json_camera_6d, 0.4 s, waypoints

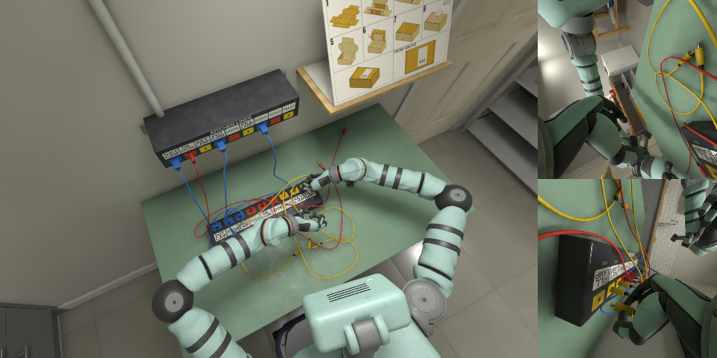R 133 6 1021, -57 -17 81, -70 62 -36, 3, tips 15 26 90, 16 45 92, 5 38 51. L 149 109 881, 37 -48 80, -91 -35 22, 15, tips 14 -20 91, 14 -59 92, 5 -37 63. Base. Camera 1806, -3 -47 -88
{"right": {"position": [0.133, 0.006, 1.021], "rotation": [0.434, 0.769, 0.469, -0.701, 0.615, -0.361], "gripper": 0.003, "thumb": [0.015, 0.026, 0.090], "index": [0.016, 0.045, 0.092], "middle": [0.005, 0.038, 0.051]}, "left": {"position": [0.149, 0.109, 0.881], "rotation": [-0.176, 0.807, 0.564, -0.912, -0.350, 0.216], "gripper": 0.015, "thumb": [0.014, -0.020, 0.091], "index": [0.014, -0.059, 0.092], "middle": [0.005, -0.037, 0.063]}, "base": [0.000, 0.000, 0.000]}

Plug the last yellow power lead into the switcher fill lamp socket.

{"right": {"position": [0.131, 0.006, 1.020], "rotation": [0.439, 0.768, 0.467, -0.698, 0.618, -0.361], "gripper": 0.000, "thumb": [0.016, 0.031, 0.088], "index": [0.018, 0.036, 0.087], "middle": [0.005, 0.039, 0.052]}, "left": {"position": [0.147, 0.109, 0.881], "rotation": [-0.182, 0.813, 0.553, -0.912, -0.350, 0.214], "gripper": 0.017, "thumb": [0.014, -0.019, 0.090], "index": [0.014, -0.060, 0.092], "middle": [0.005, -0.037, 0.063]}, "base": [0.000, 0.000, 0.000]}
